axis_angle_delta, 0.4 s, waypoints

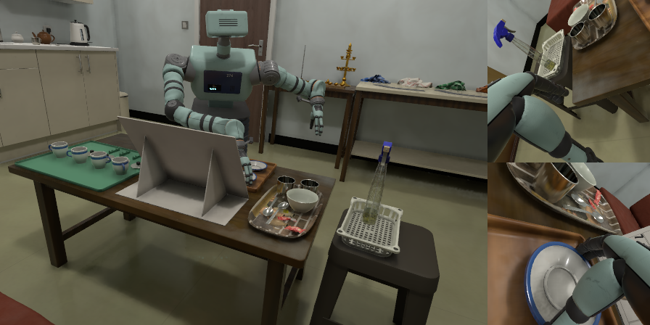R 674 82 19, 3 3 -100, 96 27 3, 81, tips 13 -17 99, 17 94 101, 3 89 105. L 450 420 165, 0 0 -100, -100 0 0, 81, tips 13 11 103, 18 -89 104, 3 -89 105. Base. Camera 1735 -55 497, -93 11 -36, 10 99 6

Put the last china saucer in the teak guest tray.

right position: 0.0 0.0 -0.5; thumb: -0.1 0.2 0.1; index: 0.0 -0.2 0.1; middle: 0.0 -0.2 0.0
left position: 0.0 0.0 0.0; rotation: 0.94 -0.34 -0.01 0.1; thumb: 0.0 -0.1 0.0; index: 0.0 0.1 0.0; middle: 0.0 0.0 0.0
base: 0.0 0.0 0.0
